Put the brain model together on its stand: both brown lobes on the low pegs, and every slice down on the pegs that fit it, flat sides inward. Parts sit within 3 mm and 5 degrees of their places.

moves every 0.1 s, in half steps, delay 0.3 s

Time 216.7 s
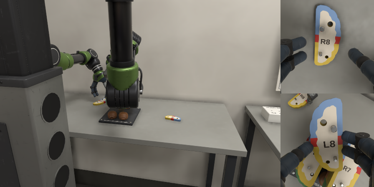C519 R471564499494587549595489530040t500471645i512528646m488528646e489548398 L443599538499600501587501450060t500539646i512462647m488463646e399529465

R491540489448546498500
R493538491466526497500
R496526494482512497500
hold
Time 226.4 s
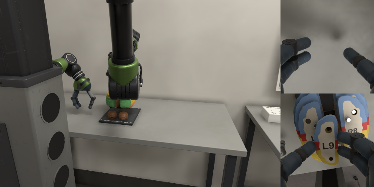C519 R473568495502600500596498473029t500476645i512522647m488522646e489546411 L429599495500600500598500479047t500533646i512469646m488469646e382548417

hold
hold
hold
R500500500498498500500
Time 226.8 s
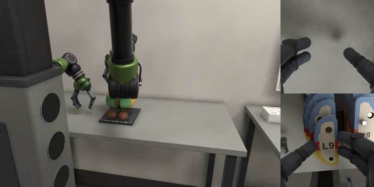C519 R470570495501600500598499479029t500476645i512522647m488522646e488546412 L429598495500600500598500479047t500533646i512469646m488469646e382548417

R502504500
R502506500
R500510500
R500510498
R500512498
R500512496
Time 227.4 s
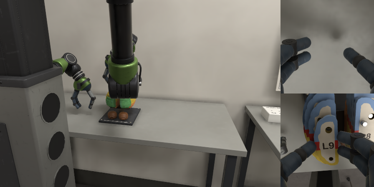C519 R470571496501600499598499480029t500476645i512522647m488522646e488546412 L429598495500600500598500479047t500533646i512469646m488469646e382548417

R500510496
hold
hold
R500502498500500498500t500509498i500492498m500492498
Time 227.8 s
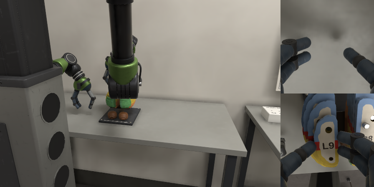C519 R470572496501600499598499480029t500476645i512522647m488522646e488546412 L429598495500600500598500479047t500533646i512469646m488469646e382548417

Rt500503499i500497499m500497499
Rt500499500i500501500m500501500
Rt500498500i500502500m500502500
Rt500497500i500503500m500503500
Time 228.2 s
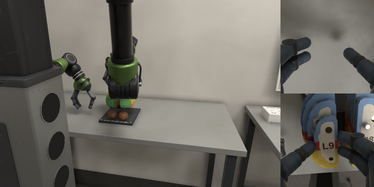C519 R470573496501600499598499480029t500476645i512522647m488522646e488546411 L429598495500600500598500479047t500533646i512469646m488469646e382548417

Rt500496500i500504500m500504500
Ri500503500
Rt500497501
Rt500497501
R500500498
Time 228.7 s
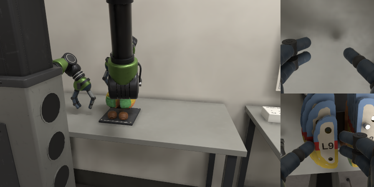C519 R470573496502600499598498480036t500472645i512526647m488526647e488546411 L429598495500600500598500479047t500533646i512469646m488469646e382548417

R500494498
R500476498500500500500t500498500
R500452498502500502500t500499500i500502500m500501500
R500434498t500501500
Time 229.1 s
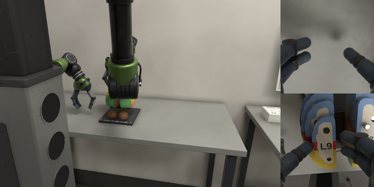C519 R470573496502600499598498480040t500470645i512527647m488527647e488546411 L429598495500600500598500479047t500533646i512469646m488469646e382548417

R500430498502500502500m500501500
R500448496m500501500
hold
hold
